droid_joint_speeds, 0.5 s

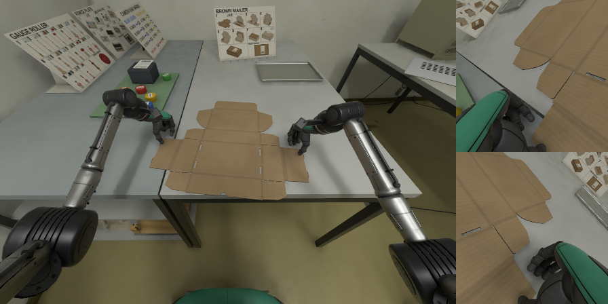R joints 42 28 -15 92 34 -81 1, 611 -250 737, -10 -2 -99, 96 24 -11, 39, tips 15 20 124, 21 74 125, 4 74 125, -12 75 122, -28 77 109. L joints 54 18 -11 72 33 -80 -21, 667 236 737, -10 4 -99, -89 45 10, 23, tips 15 -20 124, 15 -73 125, 6 -43 74, -9 -40 66, -21 -39 59. Torso joints 152. Base. Head 0 34. Camera 193 0 1187, 66 0 -75, 0 -100 0

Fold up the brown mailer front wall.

[-0.06, 0.03, 0.02, 0.10, 0.01, -0.03, 0.03, 0.59, 0.000, 0.000, 0.000, 0.000, 0.000, 0.000, 0.000, 0.000, 0.000, 0.000, 0.000, 0.000, 0.000, 0.000, 0.000, -0.10, 0.04, 0.02, 0.17, 0.01, -0.05, 0.04, 0.74, 0.000, 0.000, 0.000, 0.000, -0.002, 0.002, 0.000, 0.000, 0.000, 0.000, 0.000, 0.000, 0.000, 0.000, 0.000, -0.001, 0.000, 0.000, 0.000, 0.00, 0.00]
